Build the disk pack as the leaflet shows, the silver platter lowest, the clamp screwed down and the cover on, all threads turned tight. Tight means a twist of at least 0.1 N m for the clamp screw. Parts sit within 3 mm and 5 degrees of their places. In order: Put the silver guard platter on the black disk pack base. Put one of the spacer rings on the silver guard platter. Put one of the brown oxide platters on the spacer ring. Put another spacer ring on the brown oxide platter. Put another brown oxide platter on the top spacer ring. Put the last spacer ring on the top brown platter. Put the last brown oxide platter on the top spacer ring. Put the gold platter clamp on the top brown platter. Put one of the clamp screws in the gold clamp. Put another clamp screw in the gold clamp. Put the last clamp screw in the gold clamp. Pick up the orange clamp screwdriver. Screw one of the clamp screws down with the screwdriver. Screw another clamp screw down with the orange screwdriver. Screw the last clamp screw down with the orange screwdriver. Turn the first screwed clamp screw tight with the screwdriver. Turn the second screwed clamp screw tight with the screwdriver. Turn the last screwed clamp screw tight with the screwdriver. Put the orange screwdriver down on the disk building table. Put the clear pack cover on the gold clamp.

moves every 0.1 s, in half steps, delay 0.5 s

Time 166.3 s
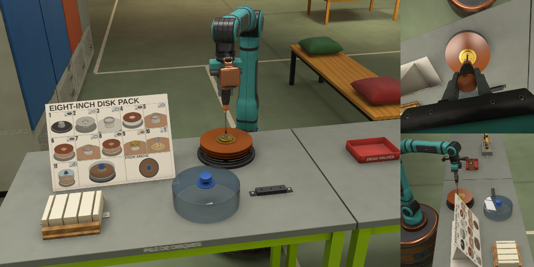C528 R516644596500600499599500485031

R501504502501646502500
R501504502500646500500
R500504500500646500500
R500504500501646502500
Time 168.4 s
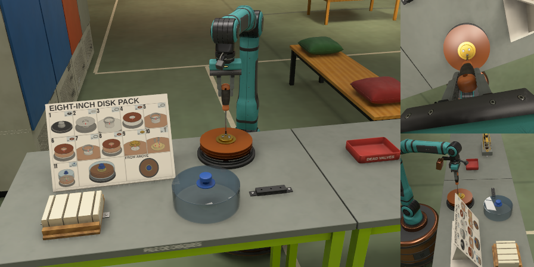C528 R516644596501600500400501503031

R501498502500356500500
R501498502498354501500
R499498503498354501500
R500496504498354501500
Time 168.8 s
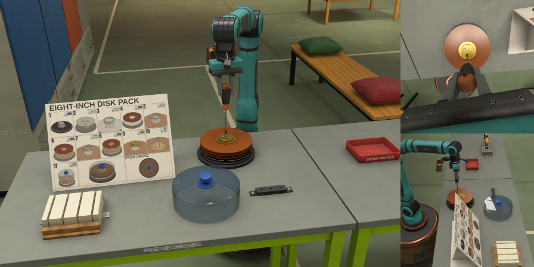C528 R517643596500600501415500448031

R500496504500354500500
R502498503500354500500
R501498502500354500500
R501498502500354500500
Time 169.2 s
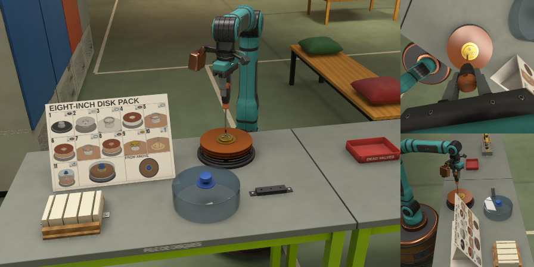C528 R517643596499600501470501405031

R499496503500354500500
R499496503499354498500
R499498503499354498500
R501498502499354498500
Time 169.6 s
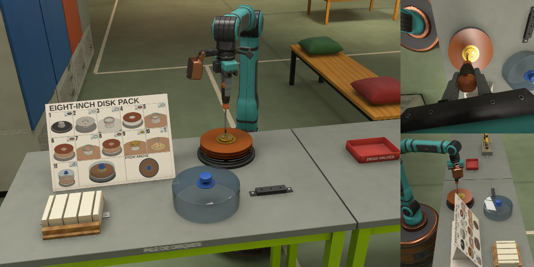C528 R517643596499600500550501413031

R501498502500354500500
R501498502500354500500
R499498503502354499500
R499498503502354499500
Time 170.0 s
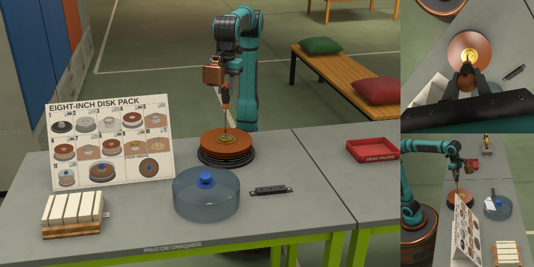C528 R516642596499600499599501488031

R498496501502354499500
R500498500500358500500
R500504500500376500500
R501512502500404500500
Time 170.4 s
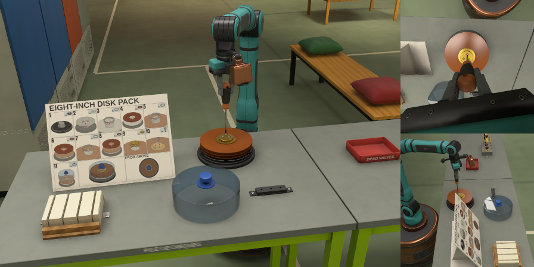C528 R517643596500600499583501556031

R501512502500464500500
R501508502500526500500
R501504502500582500500
R501504502500618500500
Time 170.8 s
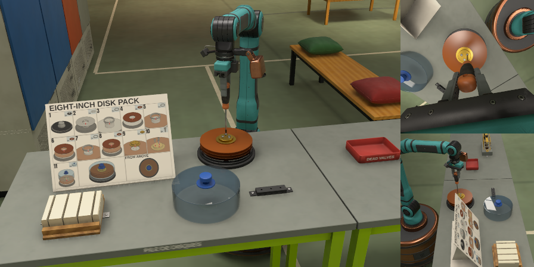C528 R516643596501600499507500600031

R501504502500636500500
R500504504500644500500
R500504504500646500500
R502504503500646500500
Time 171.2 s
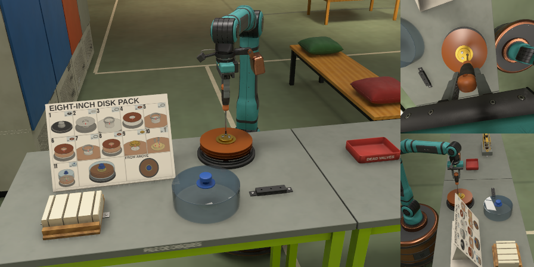C528 R516644596501600499497501600031

R502504503500646500500
R502504503500646500500
R501504502500646500500
R501504502500646500500
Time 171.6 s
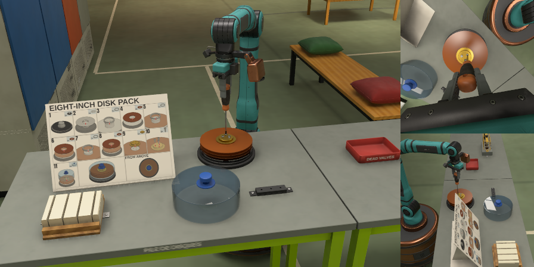C528 R516644596500600499572500569031

R501504502500644500500
R501504502500644500500
R501504502499646503500
R503504501501646502500
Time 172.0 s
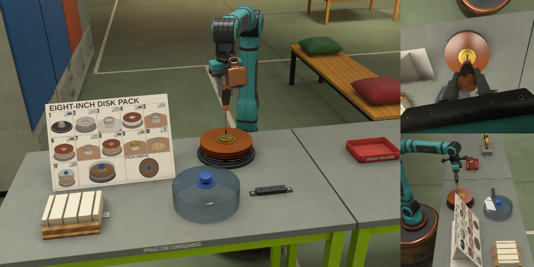C528 R516644596500600499600500505031

R503504501501646502500
R501504502501646502500
R501504502500646500500
R500504500500646500500
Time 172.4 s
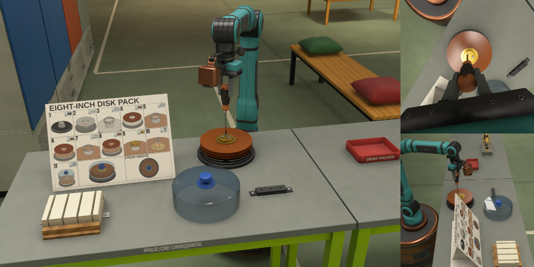C528 R516644596500600499573500432031

R500504500500646500500
R500504500501646502500
R501504502501646502500
R499504503501642502500
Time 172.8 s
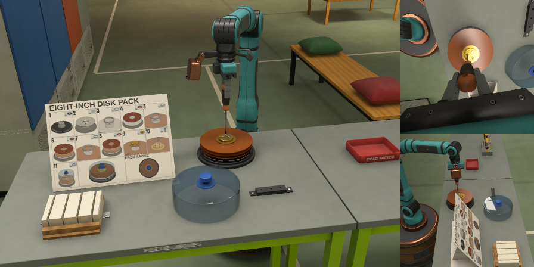C528 R517644596499600500500500400031

R499504503500628500500
R499504503500606500500
R499504503500570500500
hold
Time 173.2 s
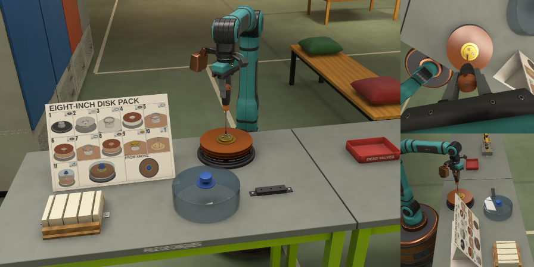C528 R517644596500600501428500431031

hold
hold
hold
R501496502501482502500
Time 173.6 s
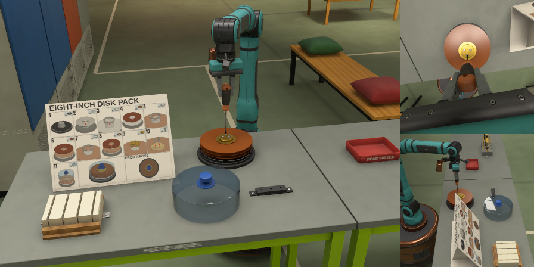C528 R517644596500600500400500493031

R501490502501456502500
R501488502501416502500
R499486503501386502500
R500490504500366500500
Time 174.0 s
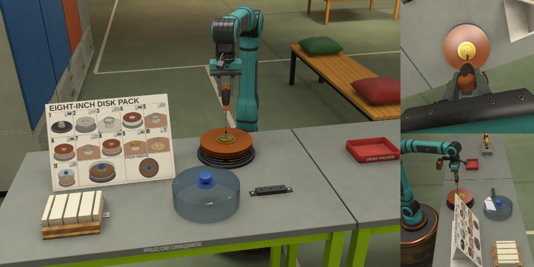C528 R517644596500600500400500502031

R501494502500358500500
R501498502500356500500
R501498502500354500500
R502498503500354500500
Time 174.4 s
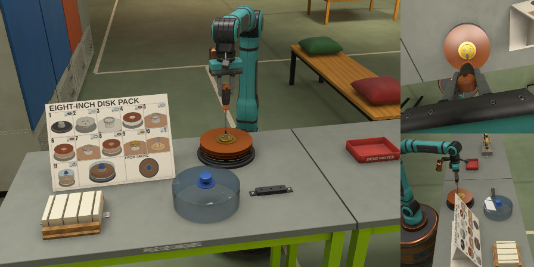C528 R517643596500600501406500466031

R500496504498354501500
R500496504498354501500
R499496503498354501500
R501498502500354500500
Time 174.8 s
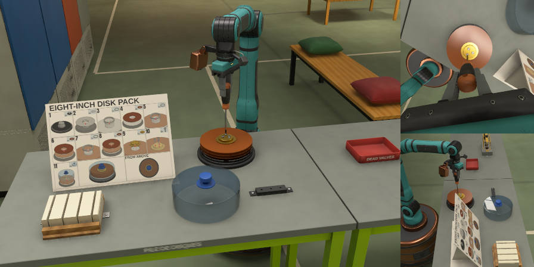C528 R517643596499600501470501405031

R501498502500354500500
R501498502500354500500
R499498503499354498500
R499498503500354500500
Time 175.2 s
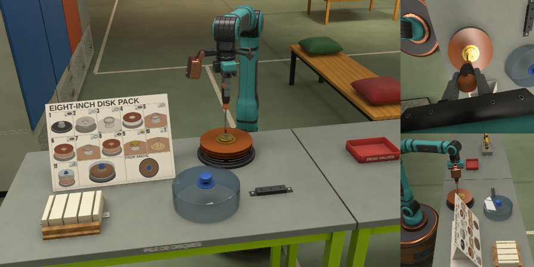C528 R517643596499600500550501413031

R499498503502354499500
R501496502500354500500
R501496502502354499500
R501496502502354499500
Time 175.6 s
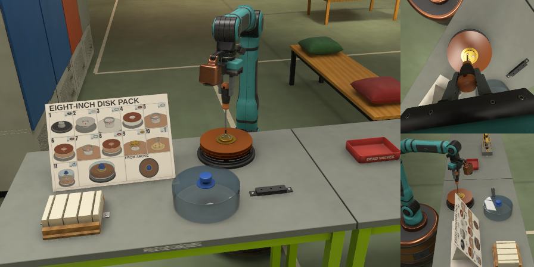C528 R517643596499600499595501468031

R499498503502354499500
R498498501502356499500
R498500501500358500500
R501506502500376500500
